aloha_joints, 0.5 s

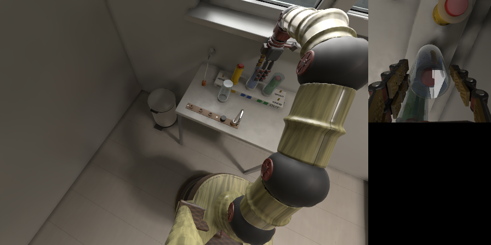R joints -1 27 20 67 0 66 -102, 726 12 876, 0 0 -100, 97 23 0, 67. Torso joints 34. Base. Camera 37 210 1504, 41 13 -90, 31 -95 0
[-0.017, 0.479, 0.344, 1.161, -0.002, 1.154, -1.787, 0.51, 0.034, 0.000, 0.000, 0.000]

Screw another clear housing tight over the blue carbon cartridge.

[-0.017, 0.479, 0.344, 1.161, -0.002, 1.154, -1.786, 0.38, 0.034, 0.000, 0.000, 0.000]
